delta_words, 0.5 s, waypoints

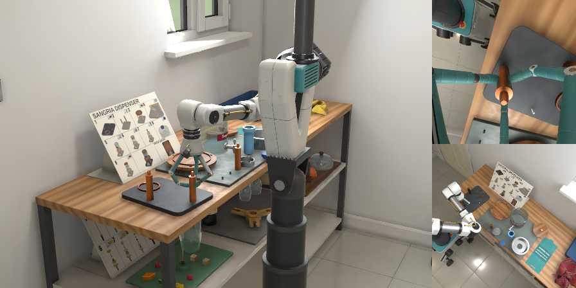R -86 793 1808, 0 100 0, -76 0 65, 19, tips 0 -15 166, 14 8 166, -14 9 166. Base. Camera 846, 0 32 95, 100 1 0

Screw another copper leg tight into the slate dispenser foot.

R right 1 up 1 cw 45 close 15t500514492i481491488m517488488
